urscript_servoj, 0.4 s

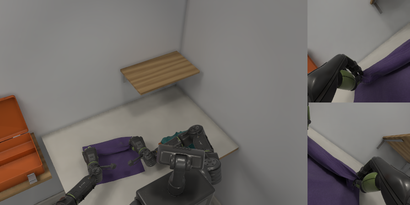R joints 69 32 -104 109 -12 -82 105, 550 -88 33, 60 -2 -80, 80 -5 60, 0, tips 16 39 125, 21 51 126, 4 46 125, -13 47 122, -28 49 110. L joints 62 45 -90 102 -18 -46 97, 603 140 37, 60 -13 -79, -77 17 -62, 0, tips 14 -46 121, 22 -57 125, 4 -55 123, -13 -53 122, -28 -55 109. Torso joints 367. Base. Camera -386 420 1429, 59 -41 -70, -54 -84 5
servoj([1.1975, 0.5513, -1.8094, 1.9074, -0.2076, -1.4393, 1.8395]) # right
rq_move(255) # right
set_thumb([0.016, 0.039, 0.125]) # right
set_index([0.021, 0.051, 0.126]) # right
set_middle([0.004, 0.046, 0.125]) # right
set_ring([-0.013, 0.047, 0.122]) # right
set_little([-0.028, 0.049, 0.110]) # right
servoj([1.0782, 0.7894, -1.5718, 1.7742, -0.3155, -0.7985, 1.6918]) # left
rq_move(255) # left
set_thumb([0.014, -0.046, 0.121]) # left
set_index([0.022, -0.057, 0.125]) # left
set_middle([0.004, -0.055, 0.123]) # left
set_ring([-0.013, -0.053, 0.122]) # left
set_little([-0.028, -0.055, 0.109]) # left
set_torso([0.367])
set_base([0.000, 0.000, 0.0000])

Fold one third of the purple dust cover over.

servoj([1.2693, 0.5792, -1.7560, 1.8884, -0.0895, -1.3573, 1.7667]) # right
set_thumb([0.018, 0.061, 0.115]) # right
set_index([0.020, 0.037, 0.121]) # right
set_middle([0.005, 0.041, 0.122]) # right
set_little([-0.027, 0.050, 0.109]) # right
servoj([1.2015, 0.7565, -1.6004, 1.7361, -0.1391, -0.7793, 1.6148]) # left
set_thumb([0.017, -0.056, 0.116]) # left
set_index([0.020, -0.048, 0.122]) # left
set_middle([0.004, -0.054, 0.123]) # left
set_base([0.000, 0.000, -0.0003])
